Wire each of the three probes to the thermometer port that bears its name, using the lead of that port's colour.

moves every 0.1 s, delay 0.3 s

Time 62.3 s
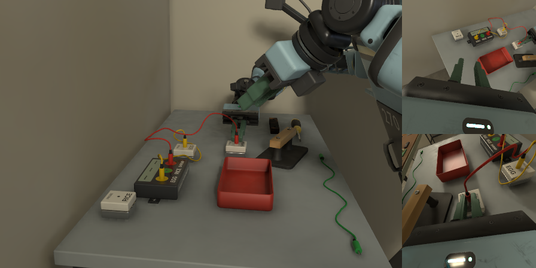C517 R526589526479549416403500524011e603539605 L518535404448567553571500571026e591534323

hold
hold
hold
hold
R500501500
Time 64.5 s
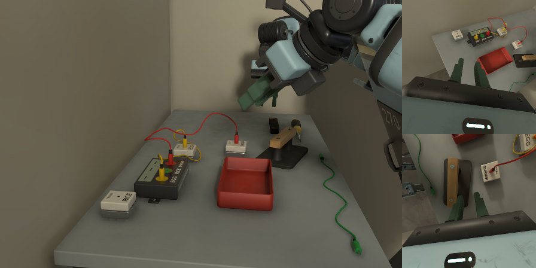C517 R551566535492595471402498521026e608521606 L518535404448567553571500571026e591534323

R532506486524499495500e456467460
R532508486525499496500
R531511486524499496500
R529517486524499495500
R527522487523499495500
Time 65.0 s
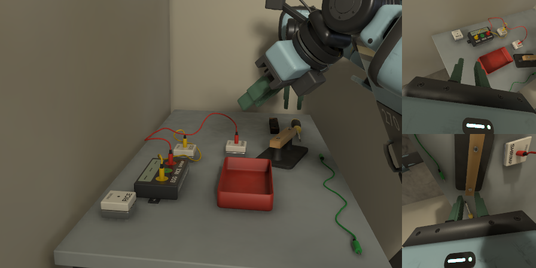C517 R568567528502598518402499519026e587506592 L518535404448567552571500571026e591534323

R524529488517499497500e461509433
R521535490511500498500e470519445
R514533494e481521465
R506527497
R502515499
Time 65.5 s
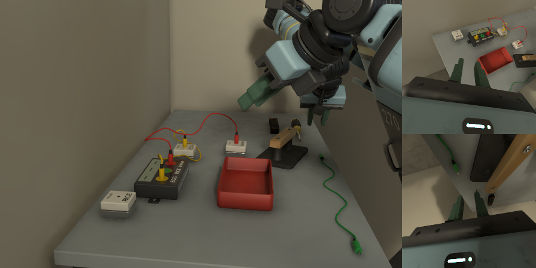C517 R584578520509582557401500516026e560501557 L518535404448567552571500571026e591534323

hold
hold
hold
R501514498
R501528498500501500500
